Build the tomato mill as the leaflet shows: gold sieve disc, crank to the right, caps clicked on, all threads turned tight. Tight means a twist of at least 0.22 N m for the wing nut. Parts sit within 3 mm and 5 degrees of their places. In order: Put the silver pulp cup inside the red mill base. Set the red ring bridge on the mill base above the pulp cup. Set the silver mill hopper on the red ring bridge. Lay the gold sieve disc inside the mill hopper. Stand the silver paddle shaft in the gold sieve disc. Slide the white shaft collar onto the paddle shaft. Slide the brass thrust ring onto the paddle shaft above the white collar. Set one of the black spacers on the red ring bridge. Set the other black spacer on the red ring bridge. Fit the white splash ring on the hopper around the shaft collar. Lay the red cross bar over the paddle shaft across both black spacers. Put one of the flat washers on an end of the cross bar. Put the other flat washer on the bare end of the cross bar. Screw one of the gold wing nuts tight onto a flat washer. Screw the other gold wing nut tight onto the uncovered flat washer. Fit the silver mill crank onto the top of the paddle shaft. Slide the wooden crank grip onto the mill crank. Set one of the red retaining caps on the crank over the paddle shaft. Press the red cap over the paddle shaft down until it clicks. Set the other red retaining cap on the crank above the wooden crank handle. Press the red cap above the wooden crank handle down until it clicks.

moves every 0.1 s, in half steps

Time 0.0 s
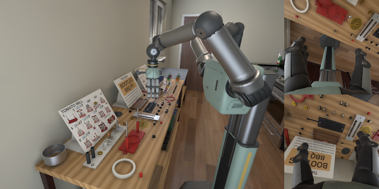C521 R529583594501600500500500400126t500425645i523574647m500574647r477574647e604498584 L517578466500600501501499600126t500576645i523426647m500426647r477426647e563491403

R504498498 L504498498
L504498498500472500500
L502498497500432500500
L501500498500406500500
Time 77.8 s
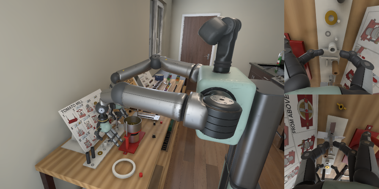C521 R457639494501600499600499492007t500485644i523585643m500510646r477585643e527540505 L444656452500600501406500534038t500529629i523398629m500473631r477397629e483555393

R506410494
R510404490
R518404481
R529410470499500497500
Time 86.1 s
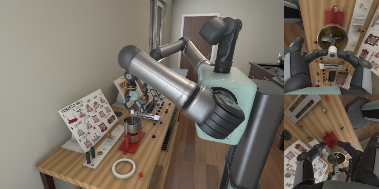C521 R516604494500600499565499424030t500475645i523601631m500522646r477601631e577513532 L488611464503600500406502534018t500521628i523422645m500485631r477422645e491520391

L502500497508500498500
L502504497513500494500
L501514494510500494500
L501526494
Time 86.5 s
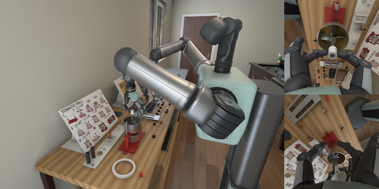C521 R516604493500600499565499424030t500475645i523601631m500522646r477601631e577513532 L488612464506600506406503534018t500521628i523422645m500485631r477422645e488522387

L504528498
L503522499
L503516499
L502512497
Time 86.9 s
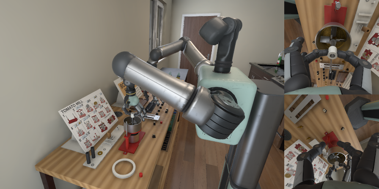C521 R516604494500600499565499424030t500475645i523601631m500522646r477601631e577514532 L488618464506600506406503534018t500521628i523422645m500485631r477422645e486525387

hold
L500500496
hold
hold
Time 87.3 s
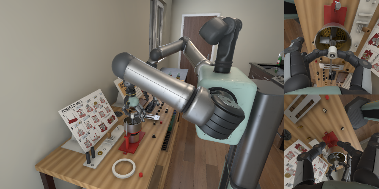C521 R516604493500600499565499424030t500475645i523601631m500522646r477601631e577513532 L488619464506600507406503534018t500521628i523422645m500485631r477422645e486526387

hold
hold
L502520497t500495499m500512493
L502540497
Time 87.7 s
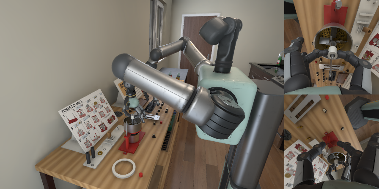C521 R516604494500600499565499424030t500475645i523601631m500522646r477601631e577513532 L488622464506600507406503534018t500522629i523422645m500486631r477422645e486527387

L502544497
L499536497503500499500
L502520497
hold
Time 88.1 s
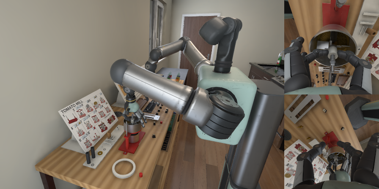C521 R516604494500600499565499424030t500475645i523601631m500522646r477601631e577513532 L488628464506600508406503534018t500522629i523422645m500486630r477422645e484531388

hold
hold
L502500497t500496499m500508496
L502498497t500499500m500503499
Lt500501500m500500501
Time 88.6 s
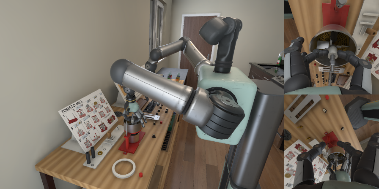C521 R516604494500600499565499424030t500475645i523601631m500522646r477601631e577513532 L488628464506600508406503534019t500522629i523422645m500486630r477422645e484531387

Lm500499500
Lt500501500
L502496497t500501500m500499499
L501480498t500503500m500497500
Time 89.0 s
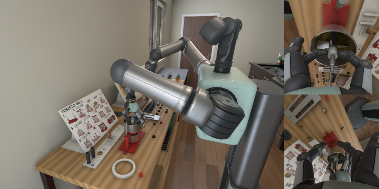C521 R516604494500600499565499424030t500475645i523601631m500522646r477601631e577513532 L488627464506600508406503534022t500524629i523422645m500484630r477422645e484531387

L501462498t500508501i500492496m500490500r500492496
L501456498t500508500i500484491m500489500r500486492
L502460497t500505500i500483490r500486492
L502476497t500501500i500484490m500496500r500487492e508482502
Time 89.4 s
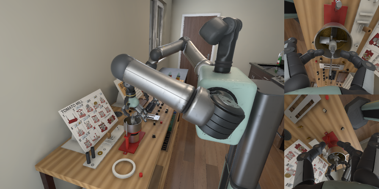C521 R516604494500600499565499424030t500475645i523601631m500522646r477601631e577513532 L488619464506600508406503534039t500530629i523407637m500474630r477409638e485527386

Lt500499500i500490493r500490493
Li500493495r500491494
Lr500494495
L500494496t500501500m500498500
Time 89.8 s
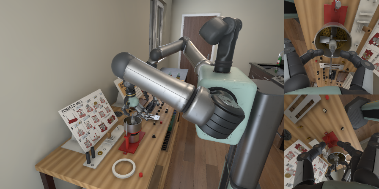C521 R516604494500600499565499424030t500475645i523601631m500522646r477601631e577513532 L488619464506600508406503534038t500529629i523399631m500473630r477399630e486525386

L495472493499498502500i500498498r500498498
L486450488499496502500
L460454470499494502500
L434470450499492502500
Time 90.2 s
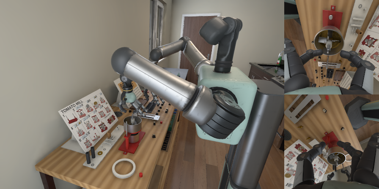C521 R516604494500600499565499424030t500475645i523601631m500522646r477601631e577513532 L481611460505600507405502531041t500530629i523399631m500471630r477398629e486521383

L418484441499490502500
L412492440497490501500
L412498440496490502500
L416502442498490503500
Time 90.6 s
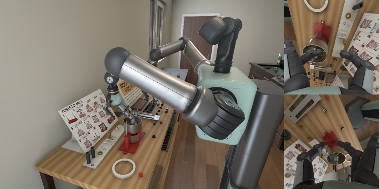C521 R516604493500600499565499424030t500475645i523601631m500522646r477601631e577513532 L462610447503600505403502524041t500530629i523399631m500471630r477398629e483520375

L420512442498492503500
L422528443496492502500
L431550451496490502500
L442570460498490503500
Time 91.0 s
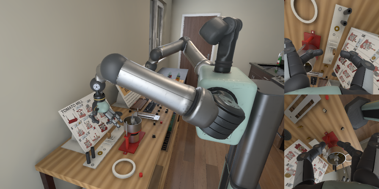C521 R516604494500600499565499424030t500475645i523601631m500522646r477601631e577513532 L445618437501600503401501517041t500530629i523399631m500471630r477398629e480525371

L461586471498492503500e484548507
L477596480496492502500
L492598491498490503500
L499600495498490503500
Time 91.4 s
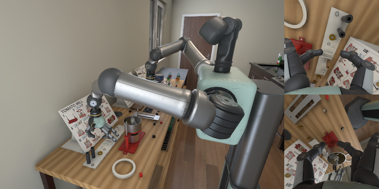C521 R516604494500600499565499424030t500475645i523601631m500522646r477601631e577513532 L440640434500600501400500510041t500530629i523399631m500471630r477398629e477536372

L502596497
L502588497
L502568497
L504546498
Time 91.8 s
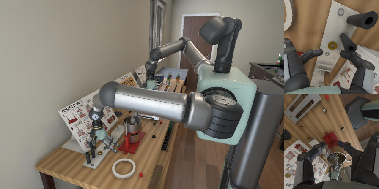C521 R516604494500600499565499424030t500475645i523601631m500522646r477601631e577513532 L440657433500600501400500508041t500530629i523399631m500471630r477398629e476549375

L502522497
hold
hold
hold
hold
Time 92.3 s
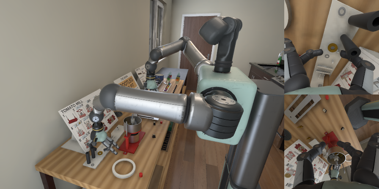C521 R516604494500600499565499424030t500475645i523601631m500522646r477601631e577513532 L440659433499600501400499509041t500530629i523399631m500471630r477398629e476551376

L500510500
L500522500e501532510
L501526498
L501520498
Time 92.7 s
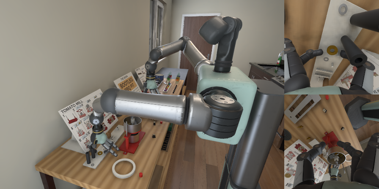C521 R516604494500600499565499424030t500475645i523601631m500522646r477601631e577513532 L440664434499600501400499508041t500530629i523399631m500471630r477398629e476555377

L502510497
L502502497
hold
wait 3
Lt500495500i500498498m500503500
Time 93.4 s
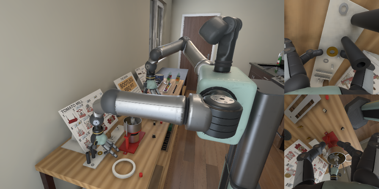C521 R516604494500600499565499424030t500475645i523601631m500522646r477601631e577513532 L440665434499600501400499508041t500530629i523399631m500472630r477398629e476557377

Lt500492500m500507500
Lt500489500m500510500
Lt500495500m500505500
Lt500500499i500498498m500503499r500501501
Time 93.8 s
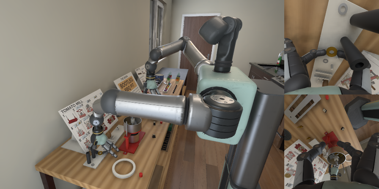C521 R516604494500600499565499424030t500475645i523601631m500522646r477601631e577513533 L440665434499600501400499508025t500522629i523400632m500479630r477398629e476557377

Lt500497498i500501501m500507497r500504503
Lt500493496i500504503m500511494r500506505
Lt500492497i500506505m500511495r500506505
Lt500494498i500507505m500507498r500506505
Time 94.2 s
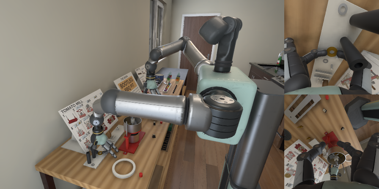C521 R516604494500600499565499424030t500475645i523601631m500522646r477601631e577513532 L440665434499600501400499508022t500521628i523405635m500482629r477404634e476557377

Lt500497499i500507505m500504499r500507505
Lr500507504
Li500506504r500507504
L502496497r500507504
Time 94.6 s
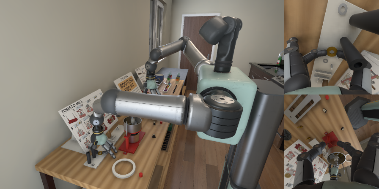C521 R516604494500600499565499424030t500475645i523601631m500522646r477601631e577513532 L440665434499600501400499508022t500521629i523411640m500482629r477412639e476556377

L501492498
L501482498t500496498m500506498r500505503
L502466497t500497498m500504498r500505503
L502444497t500496498m500506498r500505503
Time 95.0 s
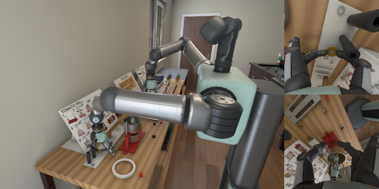C521 R516604494500600499565499424030t500475645i523601631m500522646r477601631e577513533 L440659434499600501400499509022t500521629i523414642m500482630r477418643e476554376

L502422497r500505503
L502406497t500496499
L501400498501504498500
L501400498501508498500
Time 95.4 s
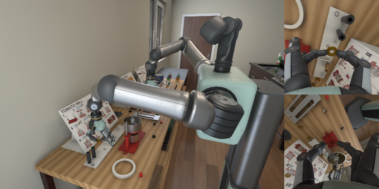C521 R516604494500600499565499424030t500475645i523601631m500522646r477601631e577513532 L440639434499600502401499511021t500521629i523414642m500482630r477422645e476542372

L503398499500508500500
L511400502498508499500e518440506
L518400508498508499500e522440510
L533410519500508500500e523446516
